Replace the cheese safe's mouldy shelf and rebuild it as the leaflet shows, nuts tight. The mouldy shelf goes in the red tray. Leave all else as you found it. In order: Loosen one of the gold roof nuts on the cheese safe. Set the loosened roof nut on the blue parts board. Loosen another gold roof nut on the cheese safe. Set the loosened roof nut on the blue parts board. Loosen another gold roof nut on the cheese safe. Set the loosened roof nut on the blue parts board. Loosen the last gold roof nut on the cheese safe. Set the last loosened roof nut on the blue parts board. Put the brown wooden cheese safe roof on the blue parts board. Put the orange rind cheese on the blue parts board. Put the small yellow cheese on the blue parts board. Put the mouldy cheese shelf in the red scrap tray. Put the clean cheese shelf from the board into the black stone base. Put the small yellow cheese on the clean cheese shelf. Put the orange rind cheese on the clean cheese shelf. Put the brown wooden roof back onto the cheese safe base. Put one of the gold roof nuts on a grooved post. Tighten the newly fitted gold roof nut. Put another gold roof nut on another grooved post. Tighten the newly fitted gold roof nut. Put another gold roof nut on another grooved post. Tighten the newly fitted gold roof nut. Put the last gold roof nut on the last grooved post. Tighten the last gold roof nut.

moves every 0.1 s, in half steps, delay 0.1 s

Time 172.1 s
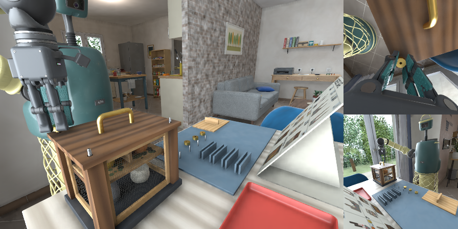C518 R437531333500600500541500409021e318461319

R503498501498394501500e501530486
R503498501498394501500
R504498500500394500500
R503498501500394500500e501524490
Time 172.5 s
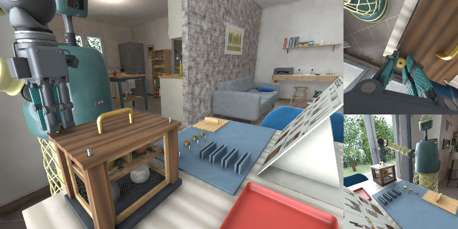C518 R437531333500600500594500466021e318467316

R503496501498416501500
R503494501498456501500
R503492501
hold
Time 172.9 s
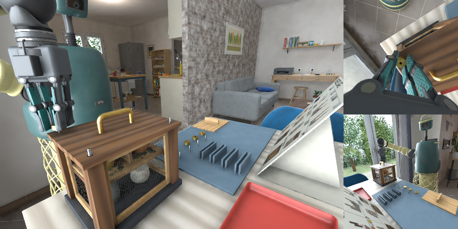C518 R437530333500600500600500504021e318468316

hold
hold
R501468502
R506440506500502500500e504482507
R530442529500508500500
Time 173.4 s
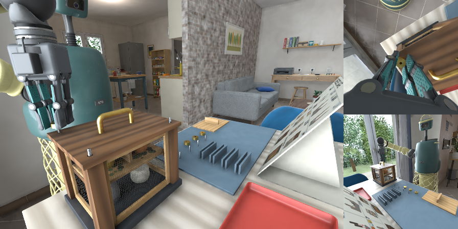C518 R437526333500600500600500504021e319467316

R558462552500516500500
R577482566500522500500
R581494573500522500500
R581500573501522497500e595440529
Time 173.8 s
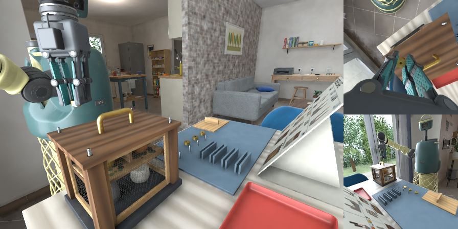C518 R450519345499600500600501491021e336450322

R583502572501524497500e595450529
R583500572501524497500e595454533
R585500576501524497500
R584500574501524497500
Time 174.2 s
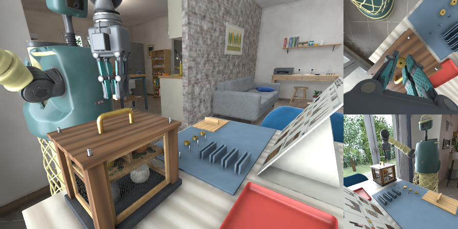C518 R468519360499600499596501474021e357439330

R583504572502524499500e595466545
R580518572502526499500e596476542
R577534566501526497500
R566556559501528497500
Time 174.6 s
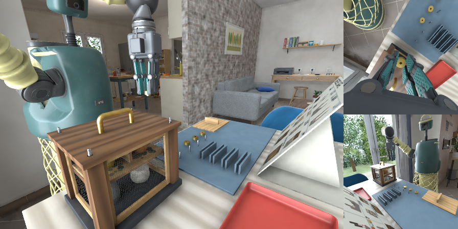C518 R486521376499600500590501456021e379432340

R553578548501528497500
R539592533501526497500e569516520
R530602524501524497500e567524512
R526604522501524497500e565524513
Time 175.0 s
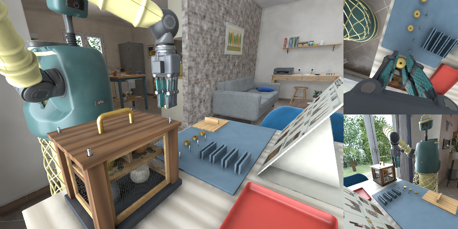C518 R497539385499600500579500439021e396435346

R525604523502524499500e566524518
R523608519502522499500e566530518
R520604514501518497500e562532515
R512592509499512498500e552532510
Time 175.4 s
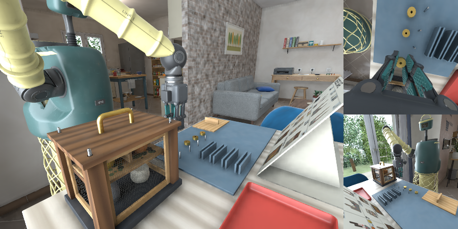C518 R502559389499600500569501428021e407439349

R505574504499506498500
R500554500
R499532498
R498514501
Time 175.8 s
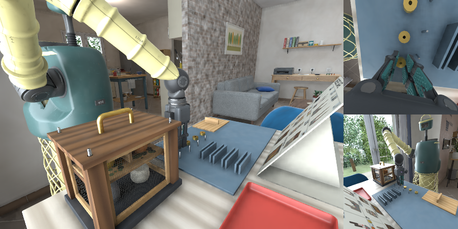C518 R504577391500600500565500424021e417446351

R498504501
R500502500
hold
R500502500500500500515
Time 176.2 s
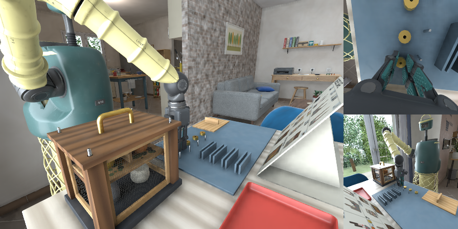C518 R504578391500600500565500424021e417446351

hold
hold
hold
R500494500
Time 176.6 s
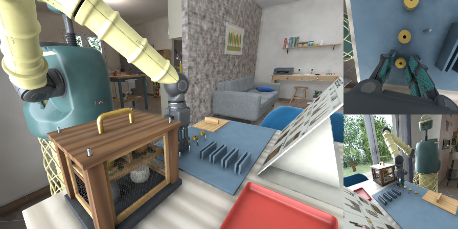C518 R504578391500600500565500424036e418446351

R500470500
R497442499
R494418494e458472492
R491404489501498502500e448470486
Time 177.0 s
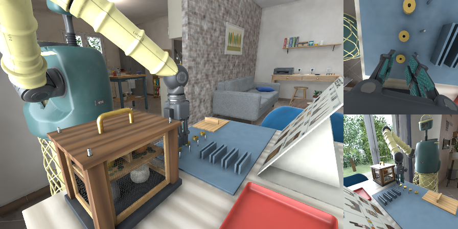C518 R504569390501600500565499424036e414443351

R487402482501496502500e442468487
R484402477500496500500e438470489
R482400476498496501500e438472489
R481400474499494503500
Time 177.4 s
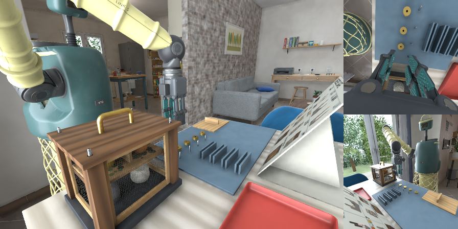C518 R500545385501600500567500426036e398434348

R479404471501494502500
R475408464500496500500
R466420448498494501500e433490479
R457440437498494501500e431502468
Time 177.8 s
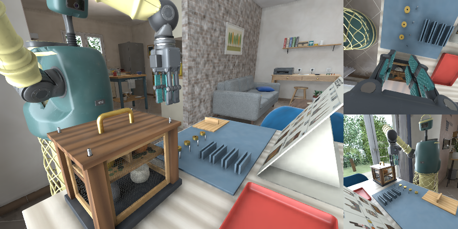C518 R494525377501600500570500429036e384430345

R449462423501496502500e425510462
R443480417501496502500e424516460
R442492415498494501500e427522461
R442498415498494501500e427526461
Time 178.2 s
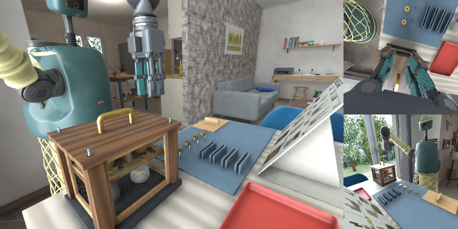C518 R482519359501600500573500432036e367433336

R443500417e429528465
R444498419498496501500e434528469
R455498434498496501500e448524477
R468500452e463518484
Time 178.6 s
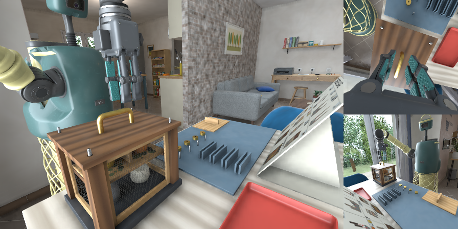C518 R470519342501600501575500434036e352440329

R484500477
hold
R501500502
hold
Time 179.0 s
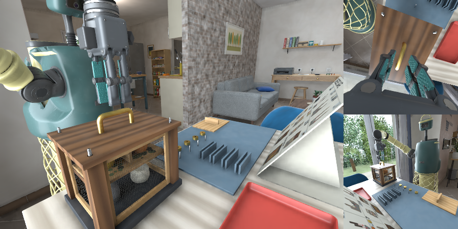C518 R468519339500600500575500434036e349441328

hold
hold
R498518501
R498538501
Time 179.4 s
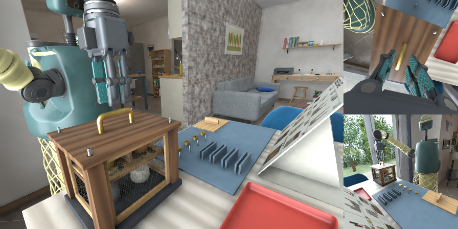C518 R468519339500600500575500434036e350441328

R497540499
R500530500
R501516502
R501508502
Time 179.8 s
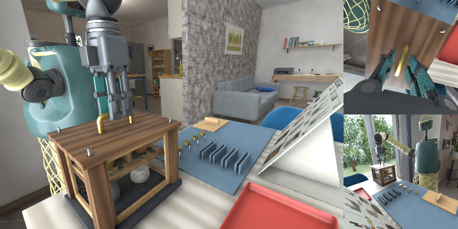C518 R468528339500600500575500434036e351442327

hold
hold
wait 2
R499498503500500500464
hold
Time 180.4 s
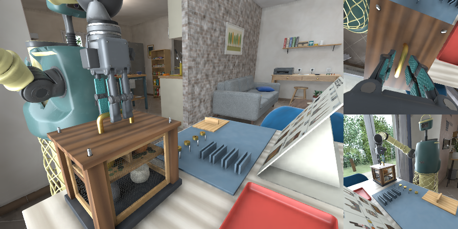C518 R468528339500600500575500434036e351443327

R500500500
hold
hold
hold
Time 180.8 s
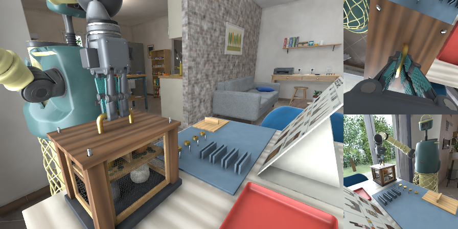C518 R467528339500600500575500434011e351443327

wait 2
R501486502
R501470502e495496503
R501460502e493494504
R502456503e497490506
R518456515
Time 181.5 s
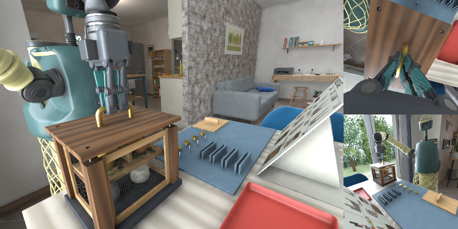C518 R468523339500600500575500434011e350442327

R538462531
R563478549
R577492562e584476530
R585498564e591482531
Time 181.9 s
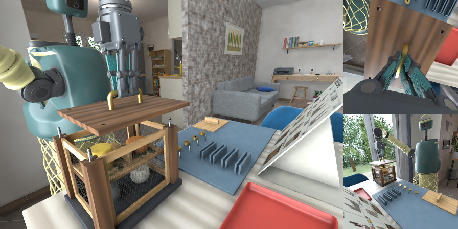C518 R476516345500600500575500434011e358437332

R585498564e592484535
R583498565e589488539
R584498567e588490542
R585498564e588494542
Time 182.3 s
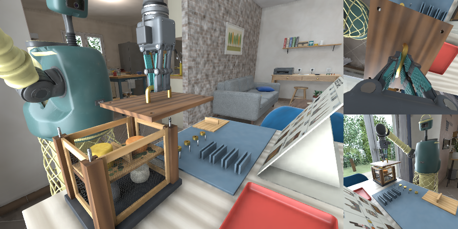C518 R496516361500600500575500434011e383432342

R585498564e588498544
R585498564e587502547
R583500565e585504548
R583508565e585510548
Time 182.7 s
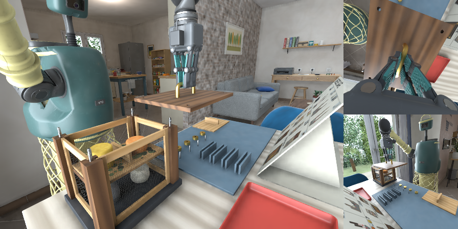C518 R515516374500600500575500434011e403433352

R581516562
R580524560
R580532560
R577540557e580538544
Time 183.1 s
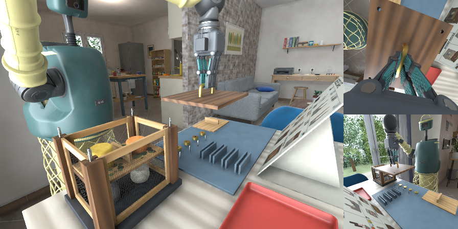C518 R531520386500600500575500434011e417436361

R574548557
R573552555
R573550555
R573550555
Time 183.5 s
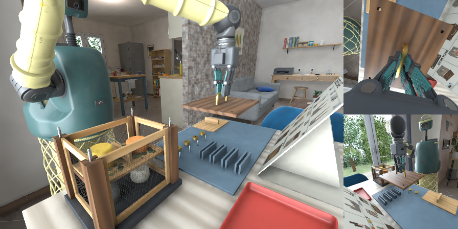C518 R550531400500600500575500434011e438447375

R574552552
R574552552502500499500e569564553
R573552555e568570554
R573552555e565572562
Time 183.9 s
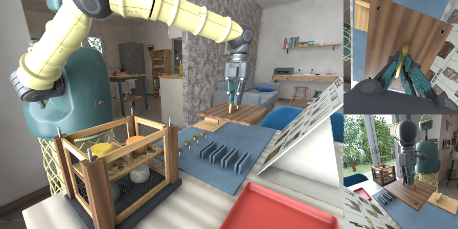C518 R566543412499600501575501434011e454461387

R571554552e561576566
R560566544e553576560
R547578533e541574548
R526574517e526556525
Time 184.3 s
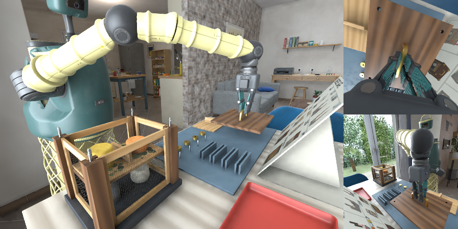C518 R579555422499600501575501434011e464474398

R509564504e515538505
R501544497
R498528497
R499510498
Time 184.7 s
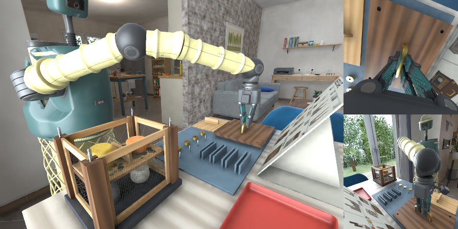C518 R583570424500600500575500434011e468484401

hold
hold
R500498500
hold
R500500500
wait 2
R499502498500500500540
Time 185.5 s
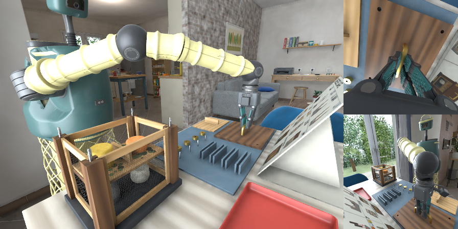C518 R583571424500600500575500434011e468484401

R499502498500500500540
R500502500500500500540
R498500501500500500540
R498500501500500500522
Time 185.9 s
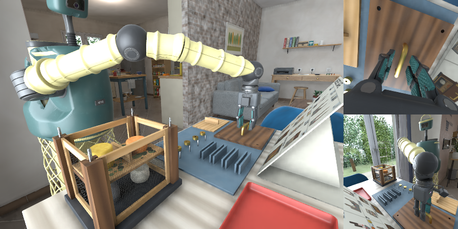C518 R583571424500600500575500434058e468484401

hold
hold
hold
R498482501
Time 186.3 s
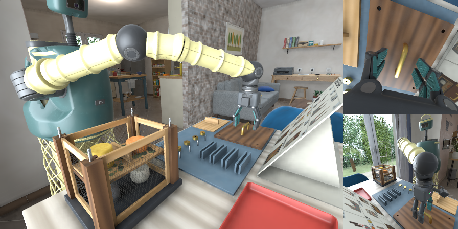C518 R583572424500600500575500434074e468484401

R497454499
R483432487
R458426471
R435438454e447420431
